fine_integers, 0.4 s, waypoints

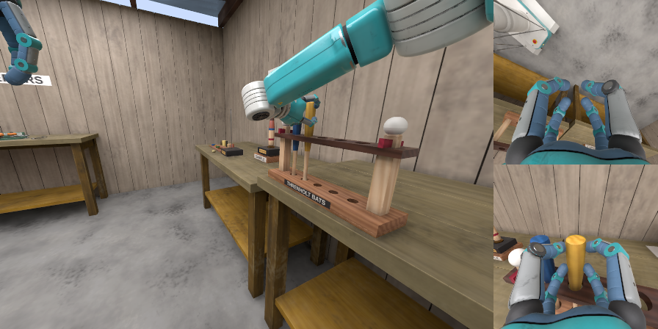R 681 -325 248, 45 -89 -10, -67 -26 -70, 38, tips 0 -26 123, 27 0 123, 0 25 123, -25 0 123. L 466 233 289, 3 -1 -100, -1 100 -1, 28, tips 0 20 123, 21 0 123, 0 -21 123, -21 0 123. Base. Head -12 15. Camera 169 -20 236, 94 -20 -26, -21 -98 0
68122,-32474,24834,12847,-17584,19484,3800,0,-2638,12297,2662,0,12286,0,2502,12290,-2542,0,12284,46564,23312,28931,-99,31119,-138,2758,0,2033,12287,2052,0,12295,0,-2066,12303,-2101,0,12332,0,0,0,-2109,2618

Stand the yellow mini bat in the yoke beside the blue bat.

68149,-32451,23995,12853,-17581,19491,2287,-100,-1846,12052,1662,400,11985,-500,901,11591,-1041,400,11684,46578,23323,28922,-100,31119,-138,2765,0,2021,12340,2020,0,12310,0,-2056,12307,-2142,0,12337,17,0,1,-2105,2619
